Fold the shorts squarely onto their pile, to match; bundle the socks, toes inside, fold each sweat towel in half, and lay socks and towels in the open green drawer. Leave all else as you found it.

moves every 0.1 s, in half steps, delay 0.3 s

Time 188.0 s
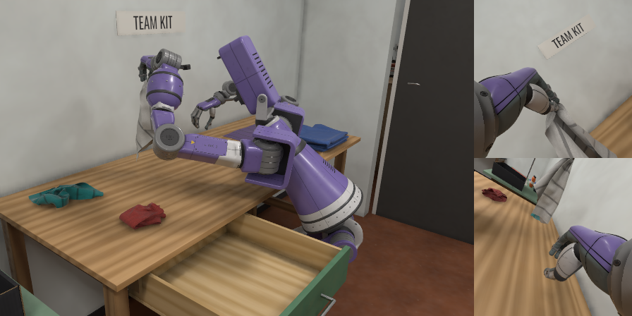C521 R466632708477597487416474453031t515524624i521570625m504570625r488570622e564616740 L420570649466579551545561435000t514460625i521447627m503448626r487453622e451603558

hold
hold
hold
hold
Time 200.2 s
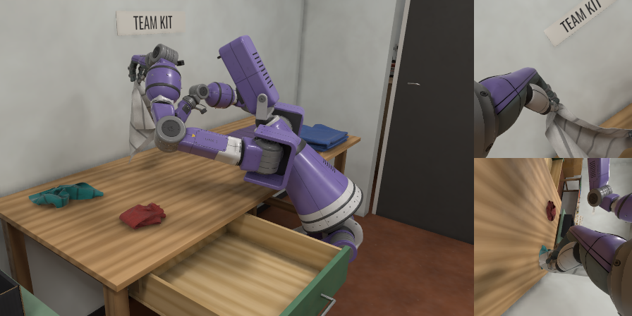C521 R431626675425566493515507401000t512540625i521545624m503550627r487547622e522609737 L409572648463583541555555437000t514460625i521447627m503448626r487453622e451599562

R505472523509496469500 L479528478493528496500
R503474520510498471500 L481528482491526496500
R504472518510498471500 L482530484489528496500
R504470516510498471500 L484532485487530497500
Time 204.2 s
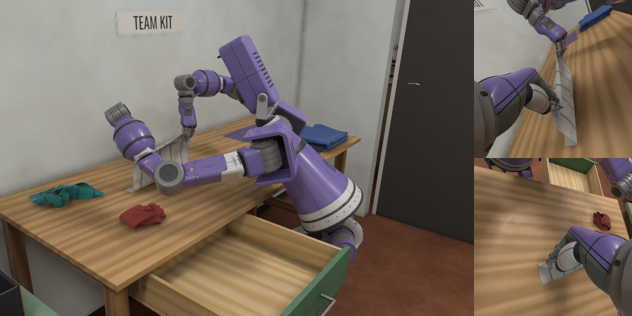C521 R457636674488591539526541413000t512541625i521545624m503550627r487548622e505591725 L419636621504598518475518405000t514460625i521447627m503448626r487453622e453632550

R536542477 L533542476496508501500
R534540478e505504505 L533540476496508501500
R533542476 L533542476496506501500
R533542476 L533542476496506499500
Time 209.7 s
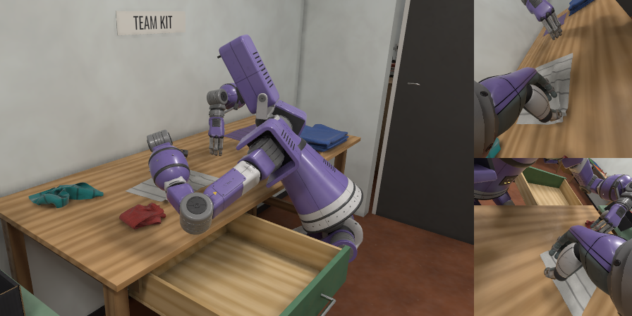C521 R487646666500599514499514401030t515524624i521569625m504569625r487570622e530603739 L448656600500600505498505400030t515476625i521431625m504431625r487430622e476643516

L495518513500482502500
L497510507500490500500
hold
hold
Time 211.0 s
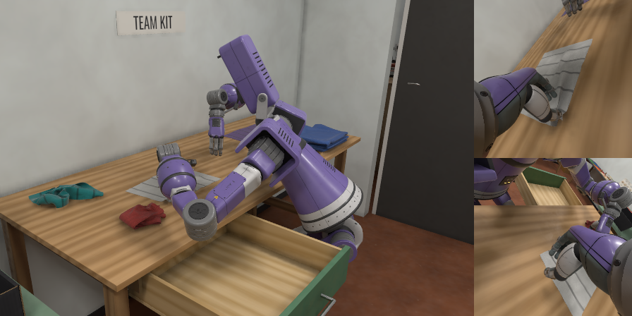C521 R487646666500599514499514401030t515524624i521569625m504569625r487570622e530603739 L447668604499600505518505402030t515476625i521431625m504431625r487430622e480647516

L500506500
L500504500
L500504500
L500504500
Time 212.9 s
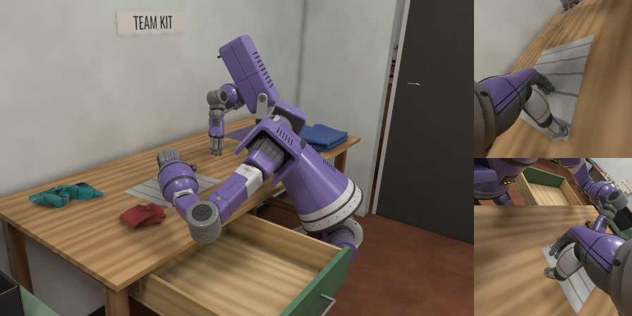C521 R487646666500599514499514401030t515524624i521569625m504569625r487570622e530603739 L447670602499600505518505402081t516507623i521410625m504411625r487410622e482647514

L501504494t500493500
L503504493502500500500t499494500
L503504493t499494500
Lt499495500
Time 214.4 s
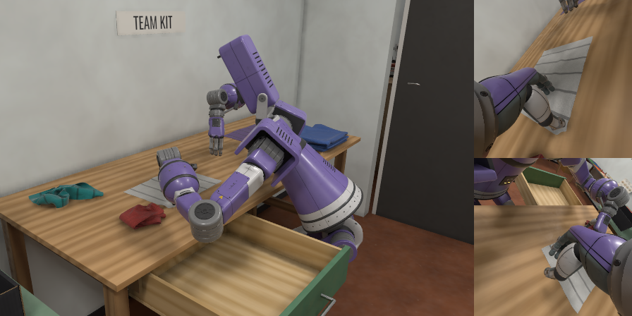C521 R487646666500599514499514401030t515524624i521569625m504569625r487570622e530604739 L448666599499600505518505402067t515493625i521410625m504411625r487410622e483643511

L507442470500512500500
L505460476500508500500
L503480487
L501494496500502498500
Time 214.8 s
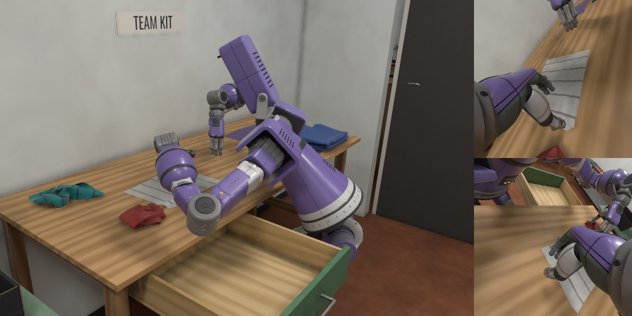C521 R487646666500599514499514401030t515524624i521569625m504569625r487570622e530603739 L449649593499600506510506401069t515495625i521410625m504411625r487410622e481637510

hold
hold
R482500494498504500500t500497500i500503500m500503500r500503500 L502500508500504500500t500498500i500503500m500503500r500502500
R460502489496510501500t500491500i500509500m500509500r500509500 L506500517500510500500t500492500i500509500m500508500r500508500
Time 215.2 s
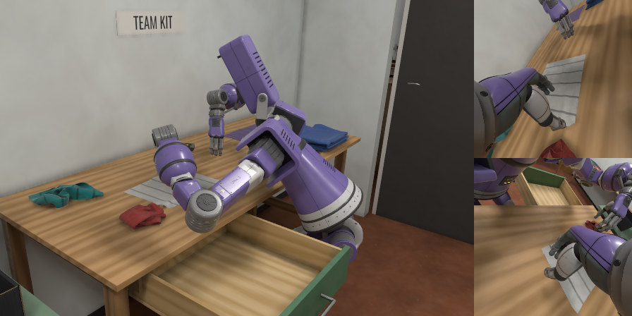C521 R487646666500599514499514401030t515524624i521569625m504569625r487570622e530603739 L449647591500600506508506400070t515495625i521410625m504411625r487410622e481636509

R436502482494516501500t500491500i500509500m500509500r500509500 L507502531500518500500t500497500i500502500m500501500r500506500
R418502474492520502500 L511502540500524500500t501486499i499507500m500504499r500506500
R409502472492522502500e441486475 L514504544498526500500t500498500i500504500m500504500
R409502472492524502500 L514504542498526500500t500496500i500505500r500504500
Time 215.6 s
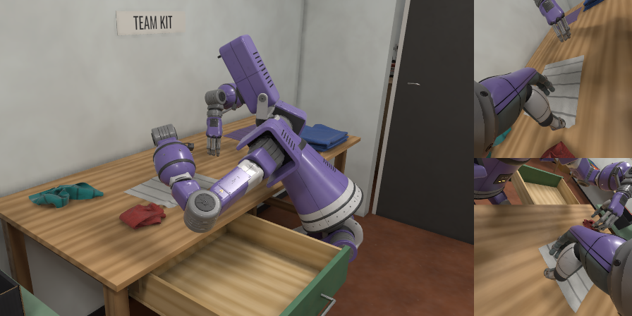C521 R479646663501599512492512401044t515518624i521577626m504577625r487577622e525603738 L450647594500600506501506400059t515490625i521416625m504416625r487416622e478638513

R407502472491526504500 L514506544500528502500t500498500m500500501
R409506472491526504500 L516508543500528500500t501484498i500508499m500503499
R409508472491526504500 L519510545500528500500t500501500i500501500m500502500
R411510471491526504500e452496468 L518510543500528500500t500504500
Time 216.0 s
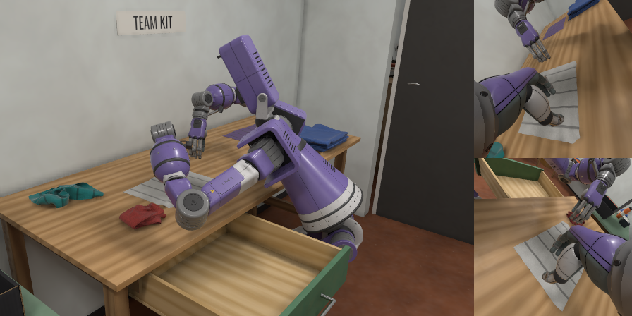C521 R461647657501600506476506403048t515515624i521579625m504579625r487579622e513601732 L453648603501600505481505402050t515485624i521421625m504419625r487420622e470641522

R411516471491524504500 L518518543502528500500t499508501
R414524473493522504500 L520526541502528500500
R422542475493522504500 L519540537502524500500
R431556477495520505500 L516550533500522500500
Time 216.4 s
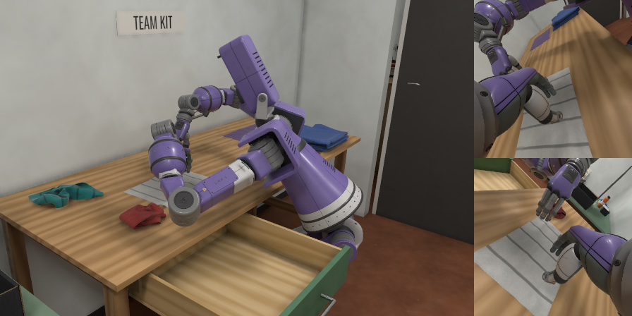C521 R442649651500600499458499409048t515515624i521579625m504579625r487579622e502601726 L457650613502600505462505408047t515484624i521422625m504421625r487421622e464644532

R447552484497514505500 L514546525500516500500
R462540488497510503500e479512482 L510534518502512500500
R482520494e490502490 L504518509502506500500
R495508497e495500495
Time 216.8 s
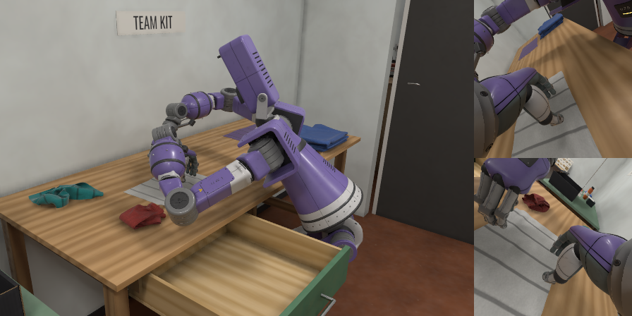C521 R427659646498600496447495415048t515515624i521579625m504579625r487579622e493606719 L461659620503600504447505415048t515485625i521422625m504421625r487421622e463649539

Re500500500
hold
Le499492494
Le494476485
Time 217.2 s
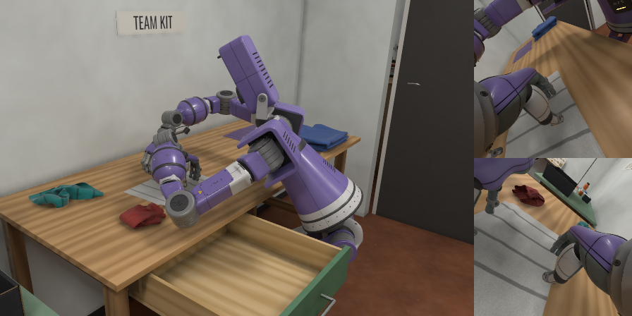C521 R425662645497600495445494417048t515515624i521579625m504579625r487579622e492607718 L461662621503600505445506417048t515485625i521422625m504421625r487421622e464651540

L502500500e491458478
Le492450473
L500500500e492450475
Le493452479
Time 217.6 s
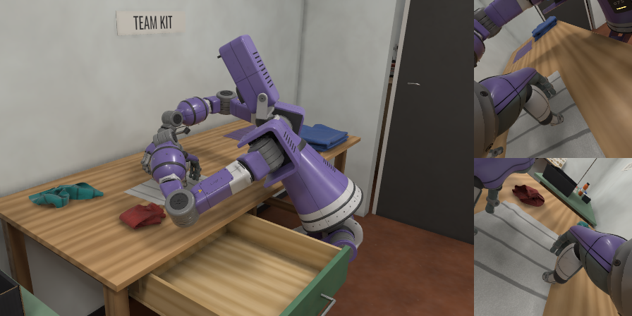C521 R425662645497600495445494417048t515515624i521579625m504579625r487579622e492607718 L461662621503600505445506417048t515485625i521422625m504421625r487421622e463646537

hold
hold
hold
L500502500
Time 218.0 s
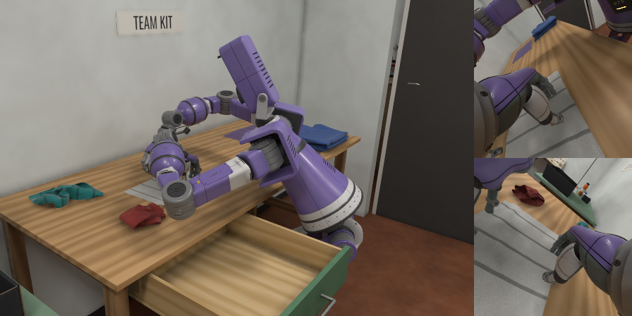C521 R425662645497600495445494417048t515515624i521579625m504579625r487579622e492607718 L461662621503600505445506417048t515485625i521422625m504421625r487421622e461637533

R498508500 L500508500
R498516500 L500514500
R498522499 L500520498
R500524498500500502500 L500524498
R500526498 L501528498
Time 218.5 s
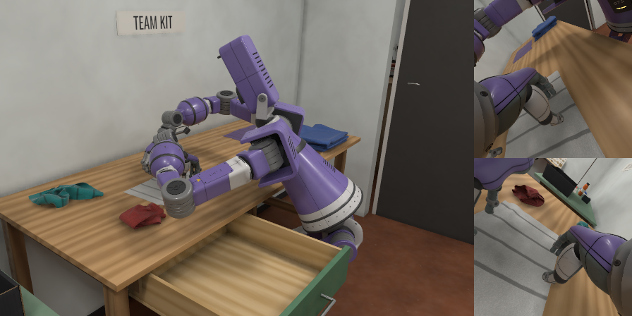C521 R425663645497600495445494417048t515515624i521579625m504579625r487579622e492608718 L461663621503600505445506417048t515485625i521422625m504421625r487421622e462638533

R500526498 L502526500
R498524499 L500522500
R498518500502500500500 L500516500
R500512500 L500510500
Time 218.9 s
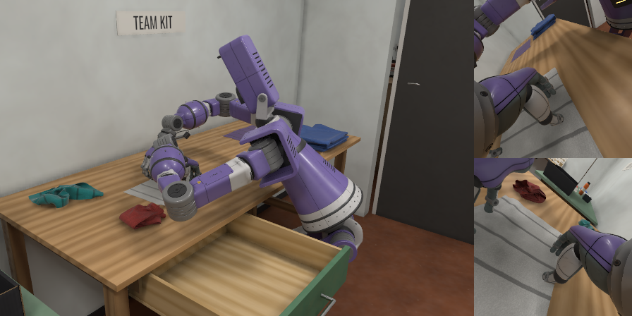C521 R424668645496600495445494417048t515515624i521579625m504579625r487579622e491610718 L461668620503600505445506417048t515485625i521422625m504421625r487421622e463641532

L500510500
L500508500
L500506500
Rt500499501 Lt501500500
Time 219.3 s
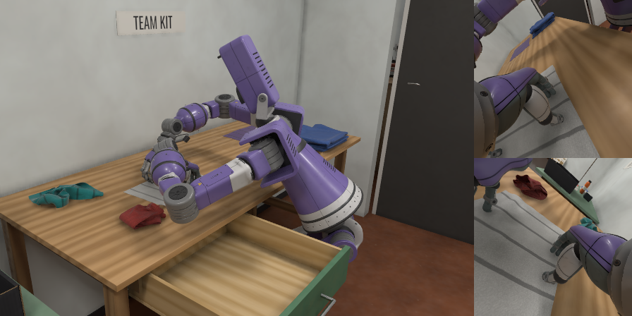C521 R424670645496600496445494417048t515515624i521579625m504579625r487579622e491611717 L461670620503600505445506417049t515485625i521422625m504421625r487421622e464642532

hold
hold
R500508500
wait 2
R500506502
hold
Lt502500500
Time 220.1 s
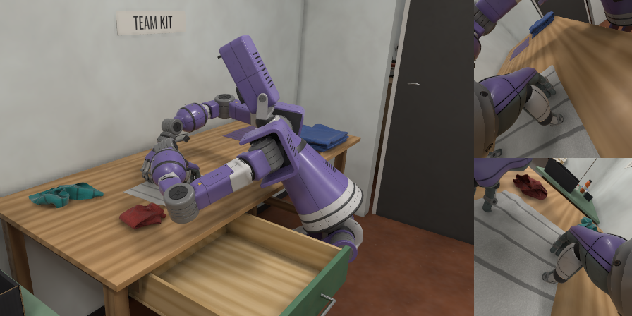C521 R424670645497600496445495417048t515515625i521579625m504579625r487579622e491611717 L461670620503600505445506417049t515485624i521422625m504421625r487421622e464642532

hold
Rt500503500i500497500m500497500r500497500 Lt501497500i500503500m500503500r500504500
Rt500505500i500495500m500495500r500495500 Lt500495500i500505500m500505500r500505500
Ri500495500r500495500 Li500505500m500505500r500505500
Rt500505500i500495500m500495500r500495500 Li500505500m500505500r500505500
Rt500505500i500495500m500496500r500495500 Lt501495500i500505500m500505500r500506500
Rt500505500i500495500m500496500r500495500 Li500505500m500505500r500506500
Rt500506500i500494500m500496501r500495500 Lt501495500i500505500m500505500r500506500
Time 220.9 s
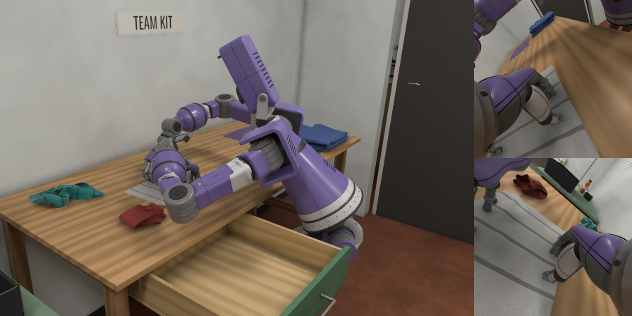C521 R424670645497600496445495417041t515517625i521574626m504574625r487574622e491611717 L461670620503600505445505417042t514484624i521427625m504426625r487426622e464642532

Rt500506500i500494500m500496501r500495500 Lt501495500i500505500m500505500r500506500
Rt500507500i500494500m500495500r500495500 Lt500494500i500505500m500505500r500506500
Rt500507500i500494500m500494500r500495500 Li500505500m500505500r500506500
Rt500507500i500494500m500494500r500495500 Lt500493500i500505500m500505500r500506500
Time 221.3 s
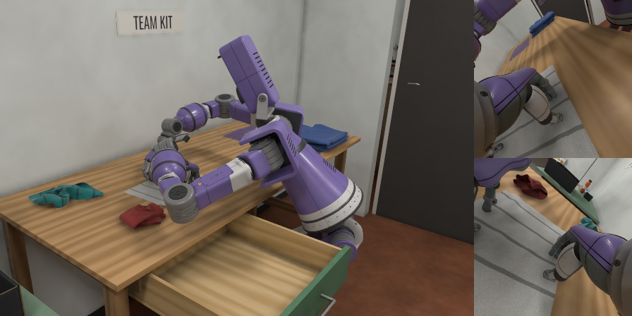C521 R424670645497600496445495417032t515521625i521567626m504569626r487568622e491611717 L461670620503600505445505417035t515483624i521433625m504433625r487433622e464641532

Rt500507500i500494500m500494500r500495500 Lt501493500i500505500m500505500r500506500
Rt500507499i500494499m500494499r500495500 Lt501493500i500506500m500505500r500506500
Rt500508499i500494499m500494499r500495500 L500504502t501492500i500506500m500505500r500506500
Rt500507500i500495500m500494500r500495500 Lt501491500i500506500m500505500r500506500
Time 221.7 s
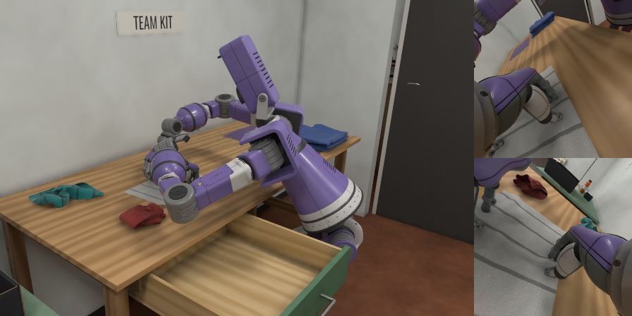C521 R424670645496600496445495417017t515528625i521559626m504561626r487561622e491611717 L461670620503600505445505417024t514479625i521440626m504440625r487442622e464641532

R500506500i500496500m500495500r500495500 Lt500491500i500506500m500505500r500506499
Rt501506500i500495500m500495500r500495500 L500504500t500492499i500506499m500506499r500506499
R500508498t501508499i500495499m500494500r500495500 Lt500491499i500507498m500506499
Rt501508499i500495499m500495500r500494500 Lt500492500m500505500
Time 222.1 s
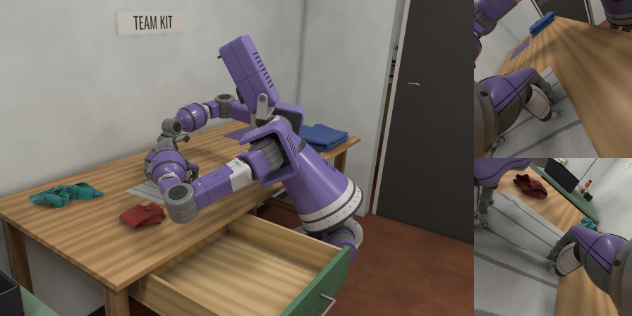C521 R424670645496600496445494417004t514534625i521553626m504554626r487555622e491611717 L461670620503600505445506417010t515471625i521447626m504446626r487449622e464642532

Rt501511497i499494498m500498499 L500506500t500494500m500504501
R500508500t503525491i498486495m501494497 Lt500493500m500502500
Rt505536483i498479490m501491494 Lt500491499
R500506500t505539481i498477489m501489494 L500506502t501491499i500501500
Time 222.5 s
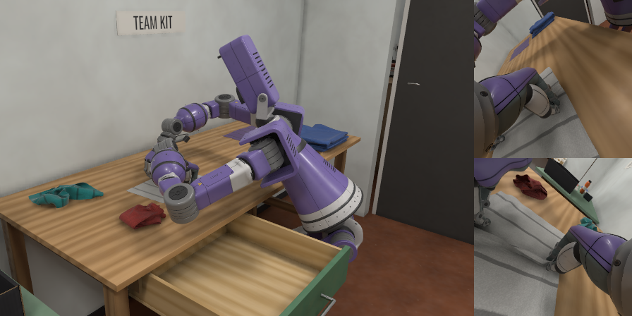C521 R424670645496600496445494417000t514536626i521551626m504550626r487548622e491611717 L461670620503600505445506417000t514464625i521453625m504452626r487453621e464642532

Lt501490499
Rt505538481 Lt501488496i499504499m500503499
R502508500 Lt503475490i498512495m500507497
L500504502t505462482i497520490m501511494
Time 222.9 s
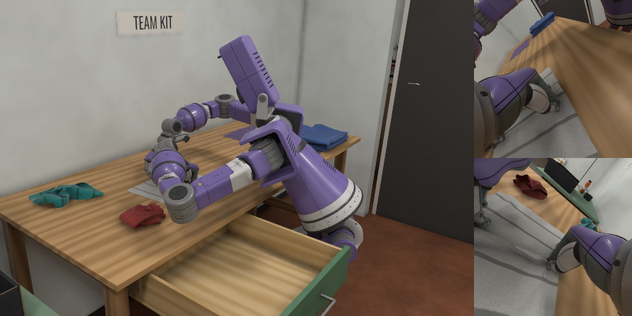C521 R424670645496600496445494417000t515537625i521551626m505550626r487547622e491611717 L461670620503600505445506417000t514461626i522451625m504452626r487453621e464642532

Lt505461481i497521489
L500504500
R502506500 Lt506465482
L500504500
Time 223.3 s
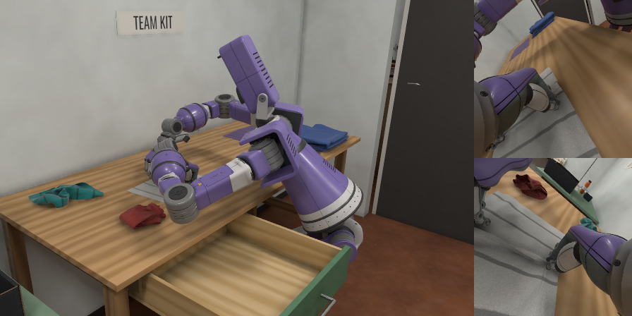C521 R424670645496600496445494417000t515538625i521550626m505550626r487547622e491611717 L461670621503600505445506417000t513455625i522452625m504454625r487453621e464642532

hold
R500508500
L500506500
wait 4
R502506500
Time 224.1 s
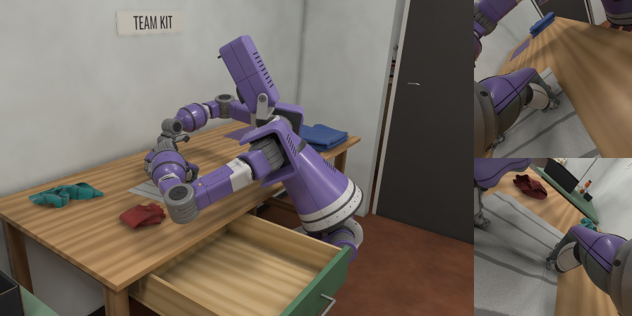C521 R424670645496600496445494417000t515538625i522550626m505550626r487547622e491611717 L461670621503600506445506417000t513454624i522451625m504454625r487453621e464642532

hold
hold
R500508500
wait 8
R502498500 L500496500498500500500
R502486500 L500484498
R500468500500500498500 L500468500498500500500
R500454500 L500454500498500500500
R500450500502500500500 L500450500
R500452500501500498500 L498452500498500500500t502502500i499500500m500496500r500496500
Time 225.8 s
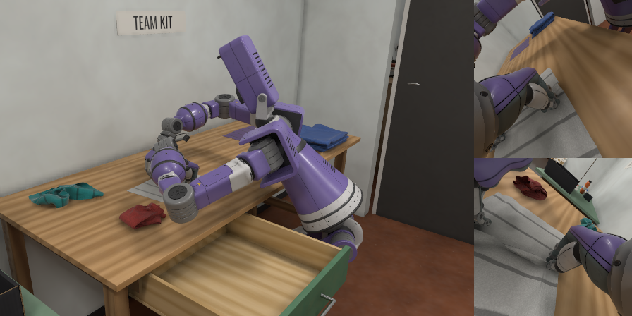C521 R424666645497600496445495417000t515538625i522550626m505550626r487547622e491610718 L461666621503600504445505417000t513454624i522451625m504453626r487453621e463640532

R500460500501500498500e501472496 L500460500t502503500i499499500
R500472500e501482498 L500470500498500500500t501502500
R500484500e500492498 L500484500t501498499i500502499m500499500
Re500498500 Lt502491497i500503499m500502499
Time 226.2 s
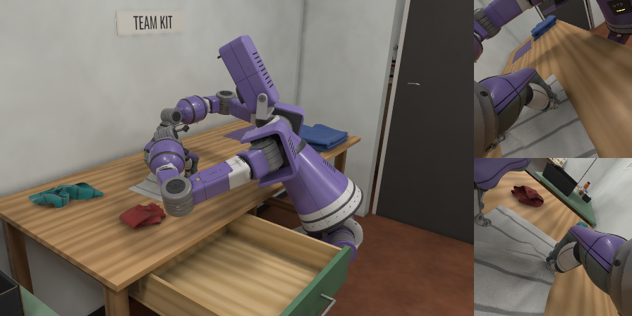C521 R424658645498600497445496417000t515538625i522550626m505550626r487547622e491605717 L461658620502600503445504417000t514457625i521449626m504451625r487451621e460636534

Lt502494498i500500499m500501499
Lt502497499i500498500
Lt502498499
Lt502497499
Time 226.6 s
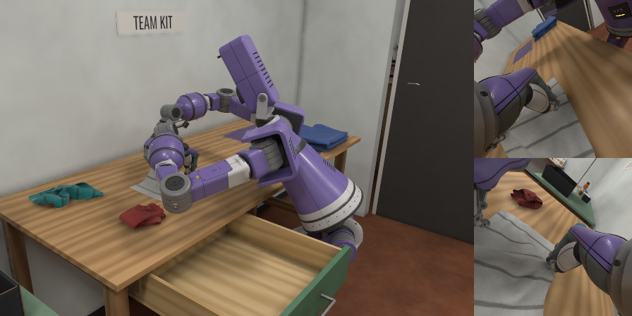C521 R424656645498600497445496417000t515538625i522550626m505550626r487547622e492604717 L461656620502600503445503417000t513459625i521452625m504450625r487450621e460635535

Lt502496499
hold
Li501498500
hold
hold
Lt501497499i500497500
hold
hold
hold
hold
hold
Li501497500
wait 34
L500502502t501499499i501496501m500499500r500498501
L501504504t501508500i502486503m500491501r500490502
L500508508498498500500t501521500i502475502m500480501r500483501
L501510512t501525500i501472501m500477501r500480500
L501510512500498500500i499481499m500485500r501487499
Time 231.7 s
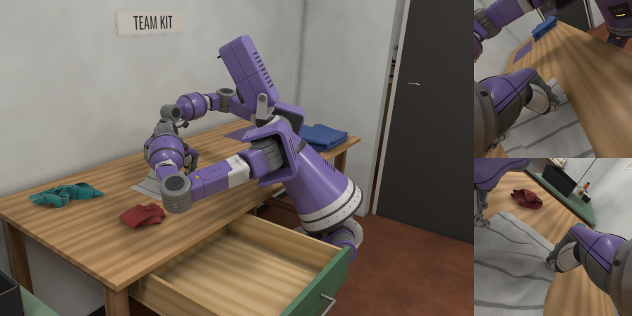C521 R424656645498600497445496417000t515538625i522550626m505550626r487547622e492604717 L461656621502600503445503417000t513461624i522449626m504447625r487446622e460635535

L501512512500498500500i498490498m500490499r500490499
L500512510r500493499
L501510512500498500500
L501510512t501500500r500497500
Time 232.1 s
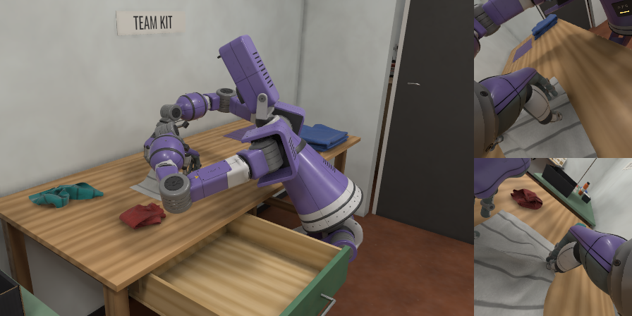C521 R424656645498600497445496417000t515538625i522550626m505550626r487547622e492604717 L461658623502600502446503416045t514484624i523423627m504426626r488428622e459636537

L501510512500496502500
L500510510t501499500i500501499
L502510510500498500500
L500510510i500501500
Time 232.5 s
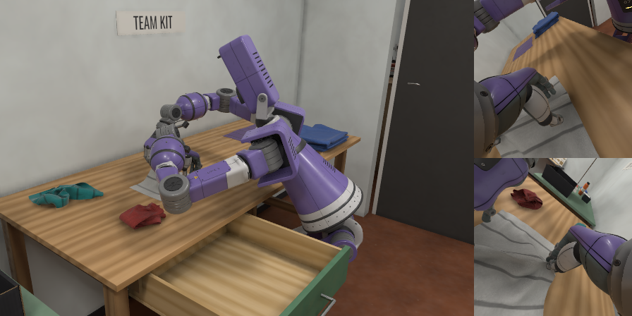C521 R424656645498600497445496417000t515538625i522550626m505550626r487547622e492604717 L461660626502600502448502415049t515486624i521421626m504422625r487421621e459637538

L500506508500498500500
hold
hold
hold
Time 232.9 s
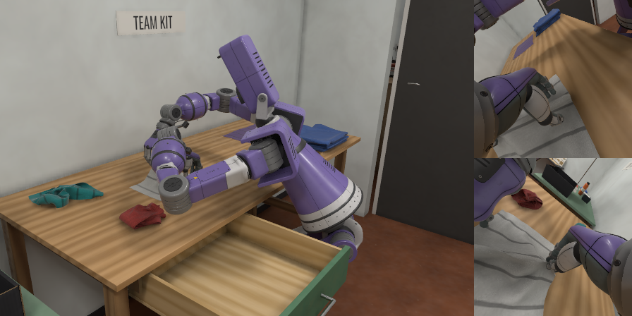C521 R424656645498600497445496417000t515538625i522550626m505550626r487547622e492604717 L462662628502600502449502414048t515485624i521422625m504422625r488421621e458638540

L500508500
L500522500
L500532500
L500534500
L500528500
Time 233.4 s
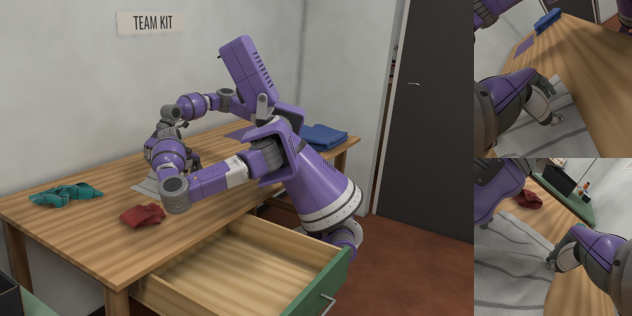C521 R424656645498600497445496417000t515538625i522550626m505550626r487547622e492604717 L462664628501600502449502414048t515485624i521422625m504422625r488421621e459639539

L500518500
L500510500
L500508500
L500508500
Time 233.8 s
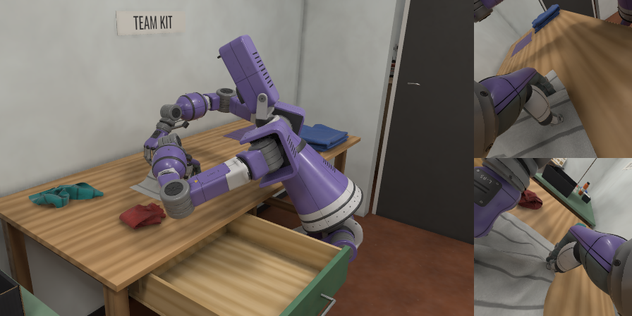C521 R424656645498600497445496417000t515538625i522550626m505550626r487547622e492604717 L462670628501600502449502414048t515485624i521422625m504422625r488421621e460642539

hold
hold
hold
Lt500499501
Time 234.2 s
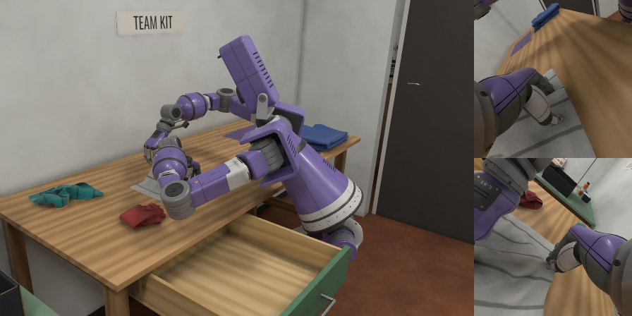C521 R425656645498600497445496417000t515538625i522550626m505550626r487547622e492604717 L462670628501600502449502414048t515485624i521422625m504422625r488421621e460642539

hold
Li499499500
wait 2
L500508498t500505500i500495500m500494500r500494500
L499506496t500513500i500489500m500489500r500489500
L497506495t501517499i500488500m500488500r500488500
L496506493t501518499
L496506493t501513499
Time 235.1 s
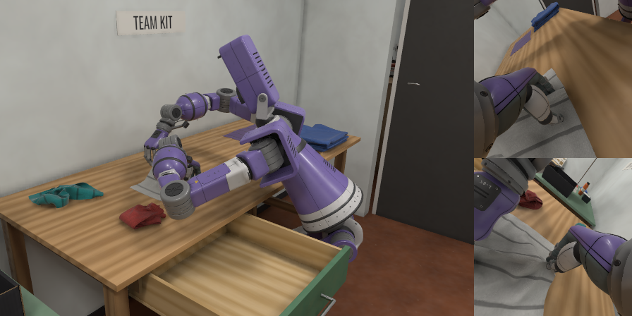C521 R425656645498600497445496417000t515538625i522550626m505550626r487547622e492604717 L462670628501600501449501414051t515485625i521419625m504419625r487418622e460642539

L496504493t501508499
L497504495
L497504495t500493501i500503500m500502500r500504500
L496506493500500500500t500482501i500508500m500505500r500506500
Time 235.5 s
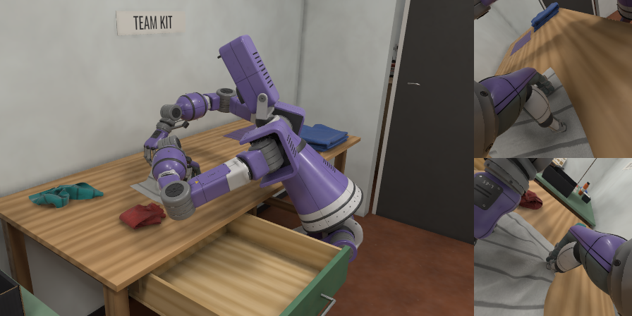C521 R424656645498600497445496417000t515538625i522550626m505550626r487547622e492604717 L461671627501600502449502414081t515504624i521408625m504408625r487408622e461642538

L496506493t501473501i500512500m500507500
L497506495t501476500m500506500r500504500
Lt501485500i500506500m500506500r500506500
Lt501493499i500504500m500507500r500509500
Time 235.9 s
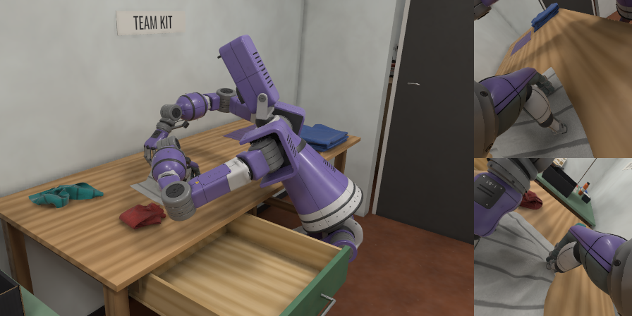C521 R425656645498600497445496417000t515538625i522550626m505550626r487547622e492604717 L460671625500600501449501414066t514495625i521416625m504413625r487413622e461642537

Li500504499m500507500r500510500
Lt501498500i500503500r500508500
Lm500503500r500505500
Lm500502500r500504500
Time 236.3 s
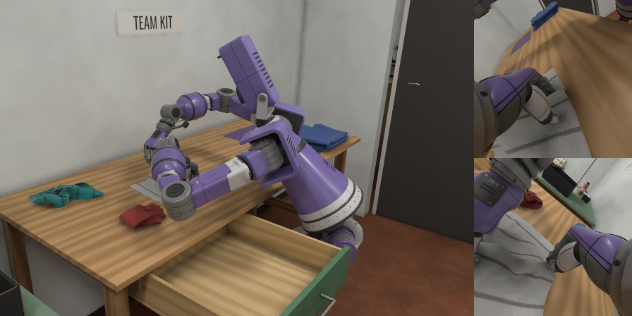C521 R424656645498600497445496417000t515538625i522550626m505550626r487547622e492604717 L460670625500600501449501414048t515484624i520422625m504420625r488421622e461642536

L502506500t500499500m500502500
L502504500i500501500r500502500
hold
Lt501499500r500501500
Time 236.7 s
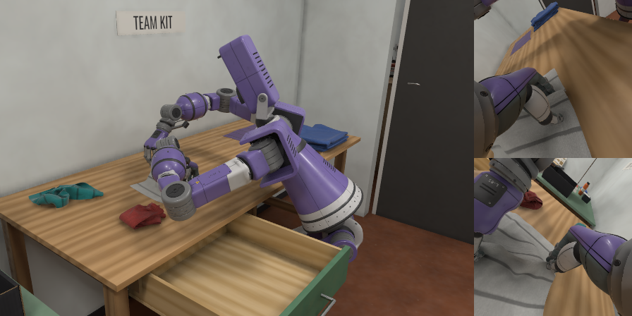C521 R424656645498600497445496417000t515538625i522550626m505550626r487547622e492604717 L460670625500600501449501414045t514484624i520424625m504425625r488429622e461642536

L500502500m500501500
hold
Lr500501500
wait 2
Lt501500500i501499500m500499500r500498500
Lt501506500i501493500m500492501r500489501
Lt501512500i500486500m500484501r500482501
Lt501514500i500485500m500484500
Lt500513500m500488500r500487499
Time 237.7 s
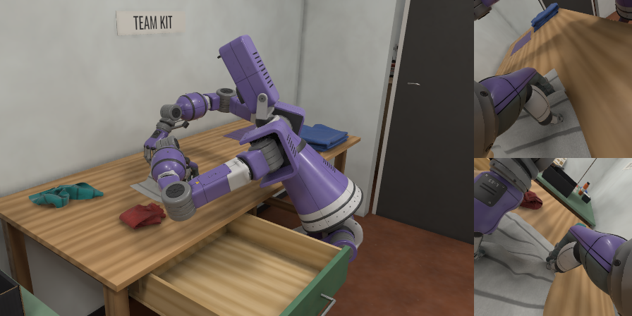C521 R424656645498600497445496417000t515538625i522550626m505550626r487547622e492604717 L460670625501600502449502414046t514485624i521423625m504424625r488427622e461642536

Lt500509500m500493500
Lt500506500m500498500
Lt501503500
Lt501500500r500501500
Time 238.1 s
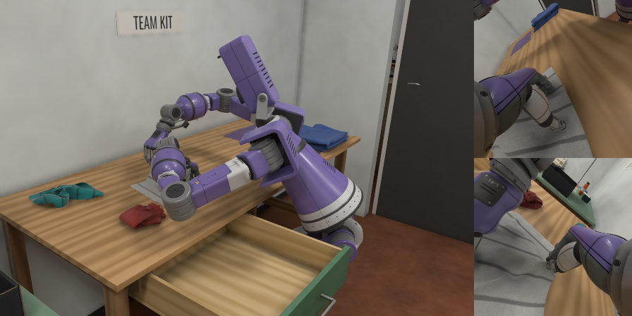C521 R424656645498600497445496417000t515538625i522550626m505550626r487547622e492604717 L460671625501600502449502414078t514501624i521408626m504407626r488408622e461642536

L500502500t501491501i500504500m500502500r500505500
Lt501483501i500508501m500504500
Lt501479500i500510500m500506499
Lt501485500m500504500r500502500
Lt500509499i500492499m500497500r500495500
Lt500516499i500490500
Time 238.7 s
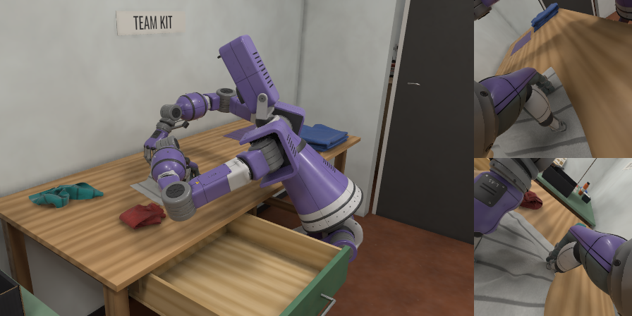C521 R424656645498600497445496417000t515538625i522550626m505550626r487547622e492604717 L460670625501600502449502414062t515490625i521415626m504411625r488412622e461642536

Lt500518499
L500502500t501512499
Lt501507499
hold
